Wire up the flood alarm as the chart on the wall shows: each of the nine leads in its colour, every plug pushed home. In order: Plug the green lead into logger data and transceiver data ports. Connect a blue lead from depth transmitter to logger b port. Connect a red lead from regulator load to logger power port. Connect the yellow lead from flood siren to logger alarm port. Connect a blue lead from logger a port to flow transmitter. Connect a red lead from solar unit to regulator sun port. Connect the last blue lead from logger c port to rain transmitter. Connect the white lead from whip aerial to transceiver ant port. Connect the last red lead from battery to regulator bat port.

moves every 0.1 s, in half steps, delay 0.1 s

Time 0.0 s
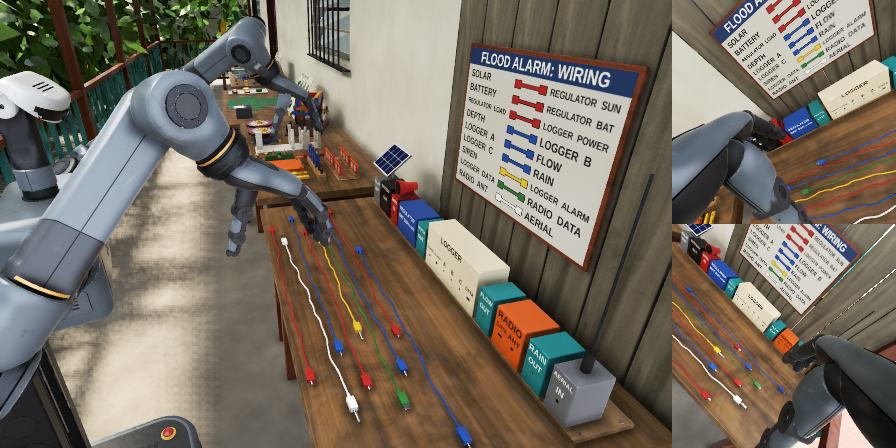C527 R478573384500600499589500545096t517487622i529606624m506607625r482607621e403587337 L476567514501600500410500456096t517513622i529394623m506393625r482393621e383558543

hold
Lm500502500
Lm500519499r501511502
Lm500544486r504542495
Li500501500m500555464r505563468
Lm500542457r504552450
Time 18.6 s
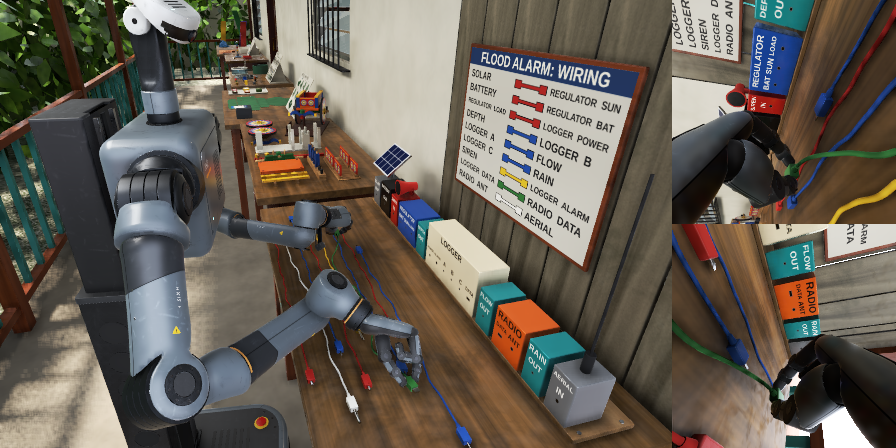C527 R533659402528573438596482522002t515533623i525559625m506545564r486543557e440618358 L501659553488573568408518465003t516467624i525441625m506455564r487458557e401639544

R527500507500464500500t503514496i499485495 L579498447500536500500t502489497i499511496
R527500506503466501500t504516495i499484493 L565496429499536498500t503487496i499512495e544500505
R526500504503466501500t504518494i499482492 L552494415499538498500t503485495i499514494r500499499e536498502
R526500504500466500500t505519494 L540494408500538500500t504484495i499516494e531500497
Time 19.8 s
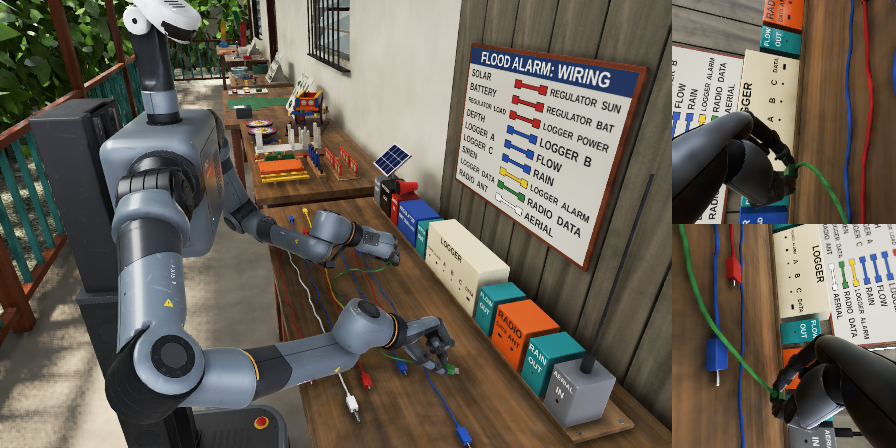C527 R551658409562574475554483582001t514534623i524558625m506545564r486543556e445598347 L537655500541573555411517543001t514466623i525441625m506455564r486457556e428639541

R519490518500466500500 L551488418498538501500
R524488520501466502500 L554486421498536501500e564478491
R532484523501466502500 L554482421498536501500
R545478528502466499500 L557482422498538501500
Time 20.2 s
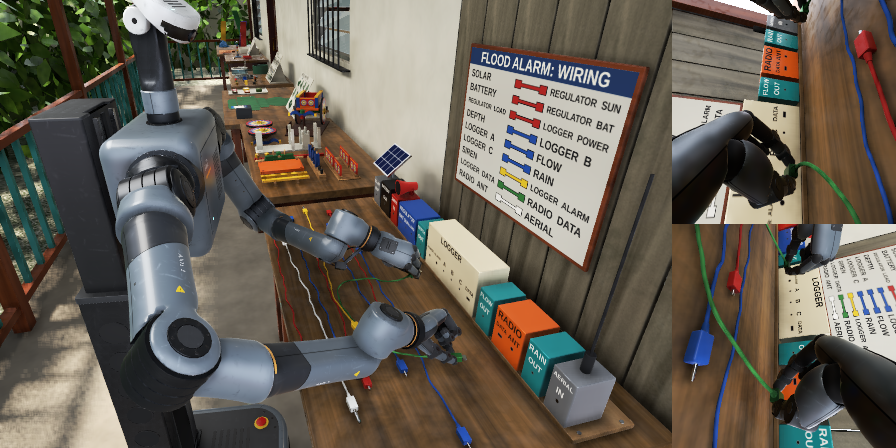C527 R557655415566574494528483594001t514534623i524558625m506545564r486543556e453591347 L551651479555574540428517568001t514466623i525441625m506455564r486457556e445634538

R558472531502466499500 L556484425497538499500
R560470530500468500500 L553484432497534499500
R554472528500472500500 L546486442500528500500
R540480521501478502500 L535488456500522500500t507483494i499518492
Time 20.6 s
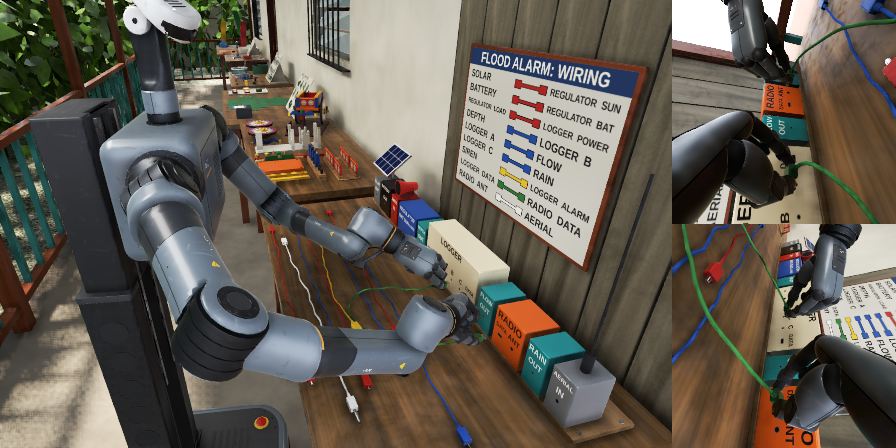C527 R568650421567574508508482598001t514534623i524558625m506545564r486543556e465585351 L562649465562574526445517582001t514466623i525441625m506455564r486457556e455629535

R528484514501486502500t506516495i499485494 L522492470498516501500
R514490507500494500500t506510497i499490496 L511496484
R502498504500498500500t506509498i499492497 Lt505485495i499515494m500499499
R498500501 L500498500499502498500t504491498i499509497
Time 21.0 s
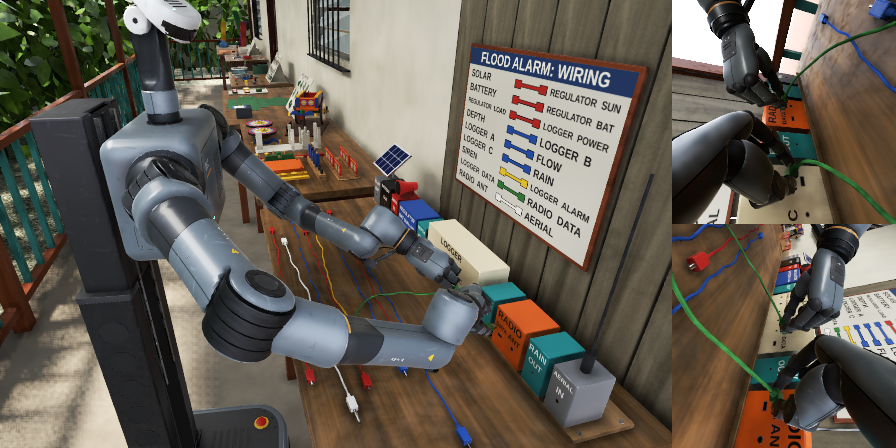C527 R573647424565574514499482598002t517533623i525559625m506545564r486543556e472583356 L566647459564574520453517586002t515467623i525442625m506455564r486457556e462624533

Rt503509498 Lt504492498i499508497
hold
hold
hold
